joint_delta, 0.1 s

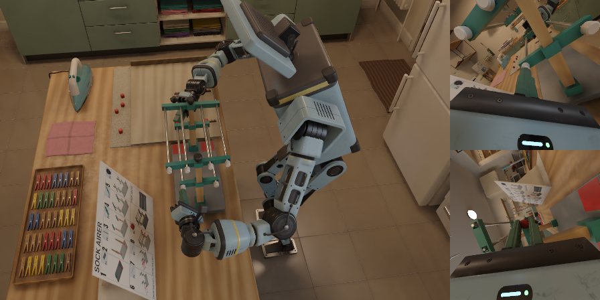R joints 70 44 -64 114 -106 10 83, 513 -18 160, 44 89 -8, -17 -1 -99, 17. L joints 49 43 -3 75 -52 93 -129, 508 338 157, 11 -99 -7, -65 -2 -76, 0. Torso joints 418. Base. Camera 477 1202 1384, -9 -65 -76, -99 11 2

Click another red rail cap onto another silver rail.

R487487517499480514510483 L501500500502500499501500 B500500500
